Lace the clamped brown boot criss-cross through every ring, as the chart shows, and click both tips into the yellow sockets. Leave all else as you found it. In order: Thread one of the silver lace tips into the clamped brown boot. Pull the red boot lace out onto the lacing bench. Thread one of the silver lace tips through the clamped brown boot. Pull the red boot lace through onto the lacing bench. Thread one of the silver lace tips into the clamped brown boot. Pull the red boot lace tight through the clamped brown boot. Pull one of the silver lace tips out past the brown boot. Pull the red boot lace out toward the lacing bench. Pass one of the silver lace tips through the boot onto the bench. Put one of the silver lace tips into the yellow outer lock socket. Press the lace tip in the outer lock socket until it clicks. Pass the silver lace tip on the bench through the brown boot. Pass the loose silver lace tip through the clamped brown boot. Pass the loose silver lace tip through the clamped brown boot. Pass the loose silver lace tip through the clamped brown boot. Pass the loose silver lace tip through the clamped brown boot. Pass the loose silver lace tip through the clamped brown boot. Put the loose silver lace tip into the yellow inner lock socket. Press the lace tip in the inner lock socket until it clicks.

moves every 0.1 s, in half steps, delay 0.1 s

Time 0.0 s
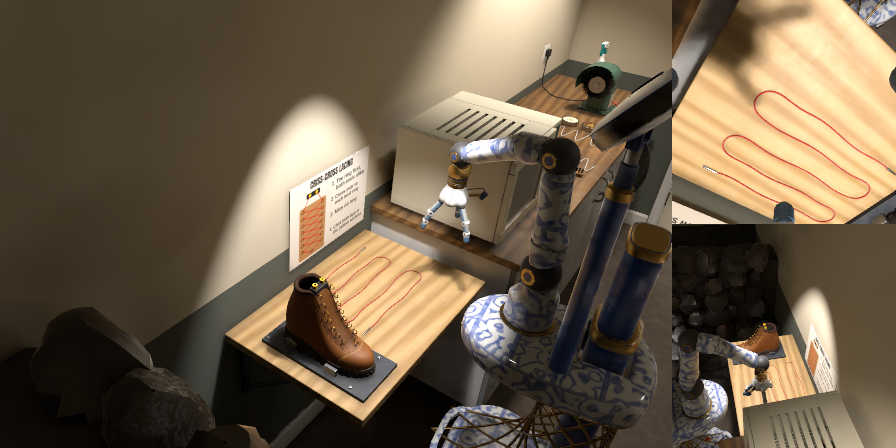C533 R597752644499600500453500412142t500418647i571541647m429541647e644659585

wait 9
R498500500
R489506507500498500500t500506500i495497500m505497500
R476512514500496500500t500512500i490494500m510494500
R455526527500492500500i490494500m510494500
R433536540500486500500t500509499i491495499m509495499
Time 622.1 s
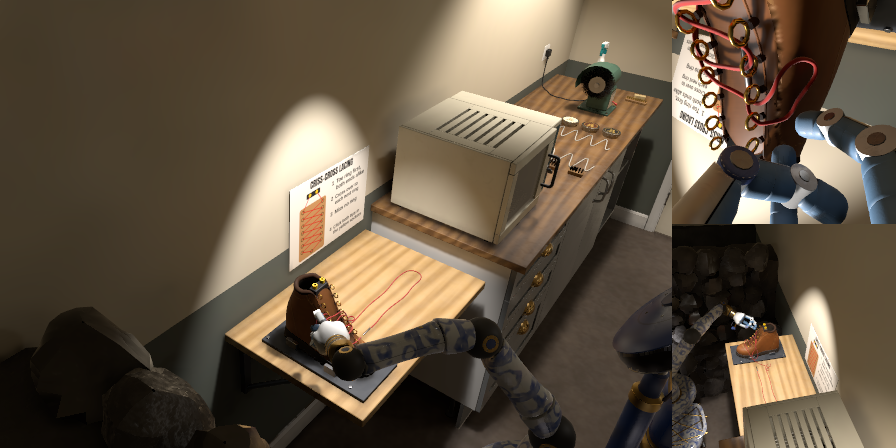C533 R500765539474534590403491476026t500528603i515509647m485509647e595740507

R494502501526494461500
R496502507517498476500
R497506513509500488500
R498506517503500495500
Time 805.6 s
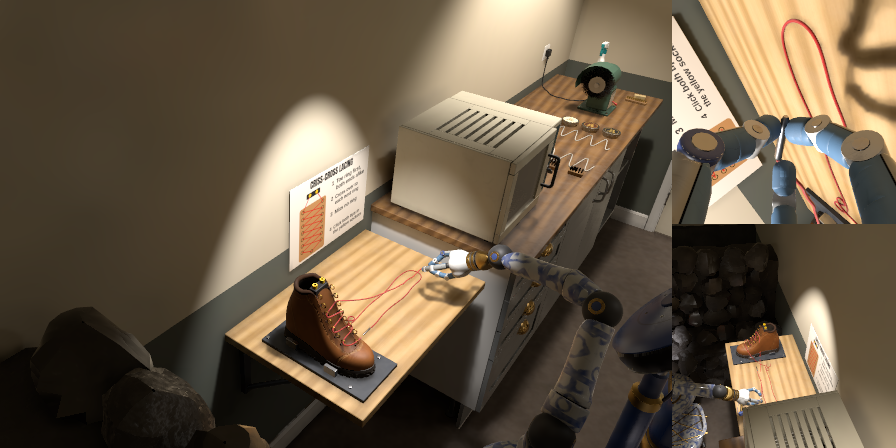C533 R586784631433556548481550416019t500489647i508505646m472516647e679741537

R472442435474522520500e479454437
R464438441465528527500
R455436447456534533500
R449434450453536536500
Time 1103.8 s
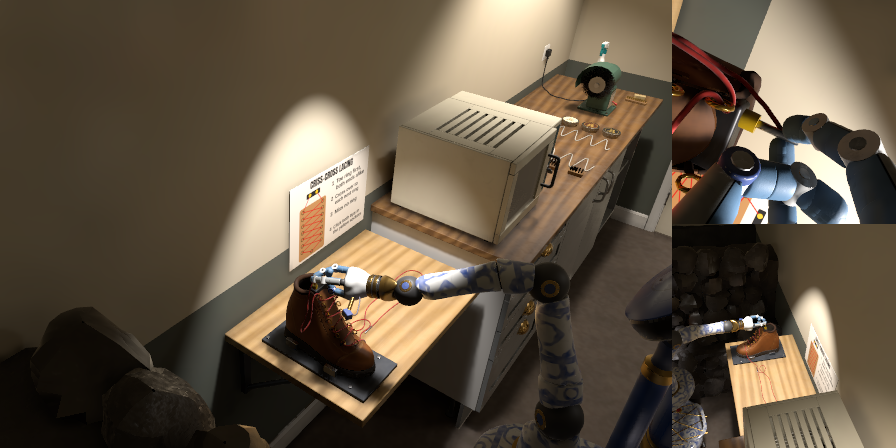C533 R496743557409520536487403520015t500527600i508503647m491504647e631710522

hold
hold
R500500500
R500502500
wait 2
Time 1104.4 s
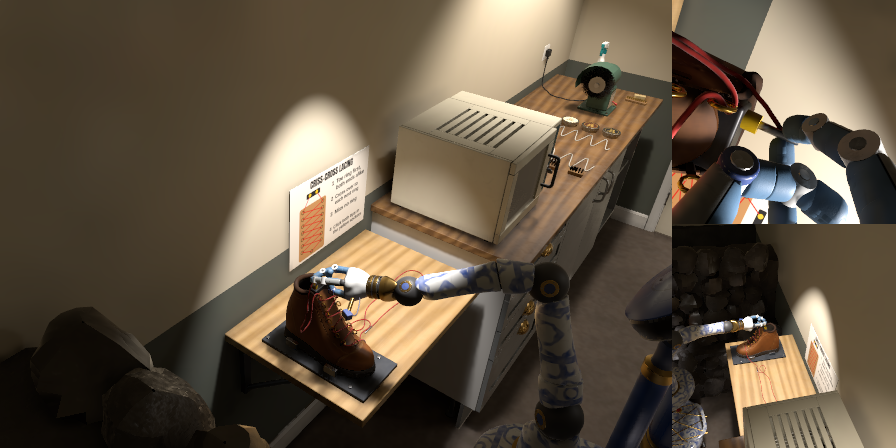C533 R496744557409520536487403520015t500527600i508503647m491504647e631710523

hold
hold
R500502500
hold
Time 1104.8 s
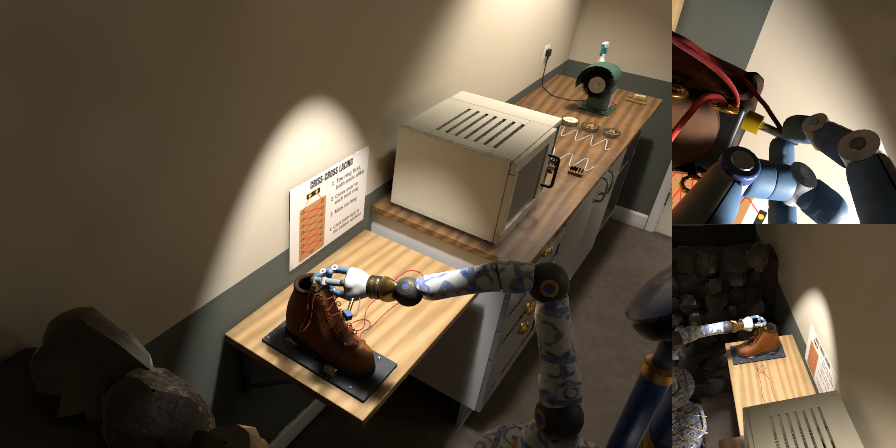C533 R496744557409520536487403520015t500527600i508503647m491504647e631710523

hold
hold
R500502500
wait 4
R500504500
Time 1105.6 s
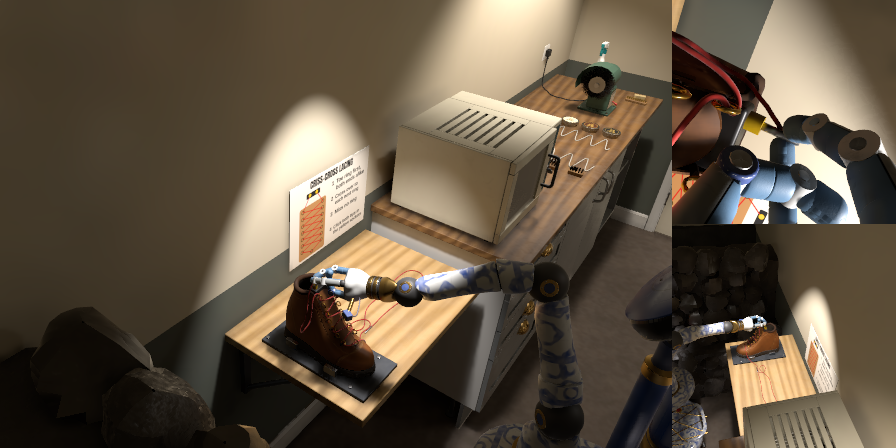C533 R496744557409520537487403520015t500527600i508504647m491504647e631710523

hold
hold
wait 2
R498500500
R498498500
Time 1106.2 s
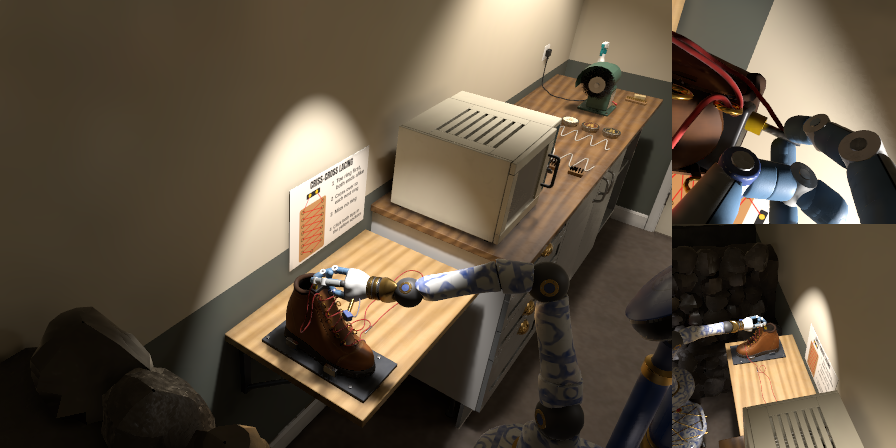C533 R496744557409520537487403520015t500527600i508504647m491505647e631710523

hold
hold
hold
Ri504502500m496502500
hold
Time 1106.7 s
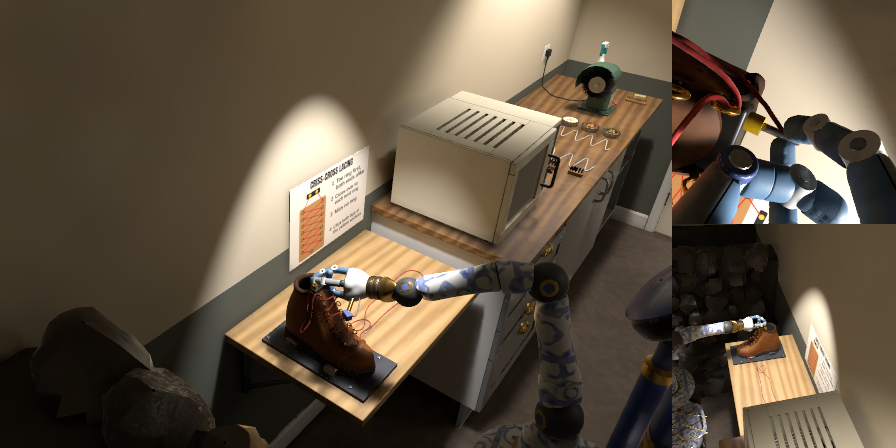C533 R496744557409520536487403520015t500527600i508504647m491504647e631710523

Rt500500498m496503500
Ri504503500m496503500
Ri504503500
hold
